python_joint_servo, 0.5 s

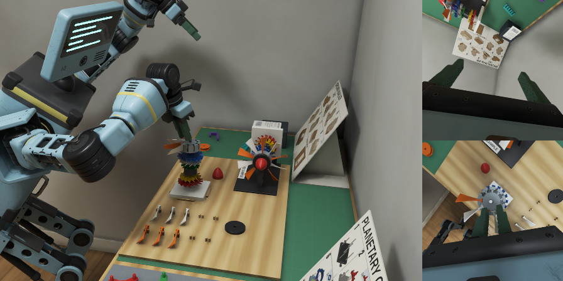R joints 141 51 -73 101 -81 97 18, 550 -241 1012, 29 20 -94, 58 -81 1, 17. L joints 166 5 -72 56 -104 102 -131, 603 48 1267, 71 0 -71, 0 100 0, 110. Torso joints 260. Base. Camera 493 -1432 1503, 11 91 -39, 99 -11 2
right.servo_j([2.460, 0.884, -1.273, 1.762, -1.414, 1.685, 0.307])
right.gripper.move(0.017)
left.servo_j([2.901, 0.095, -1.262, 0.981, -1.811, 1.773, -2.292])
left.gripper.move(0.110)
torso.move(0.260)
base.move(0.000, 0.000, 0.000)

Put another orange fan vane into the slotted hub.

right.servo_j([2.436, 1.040, -1.240, 1.707, -1.338, 1.724, -0.066])
right.gripper.move(0.038)
left.servo_j([2.895, 0.099, -1.263, 0.990, -1.811, 1.772, -2.287])
torso.move(0.262)
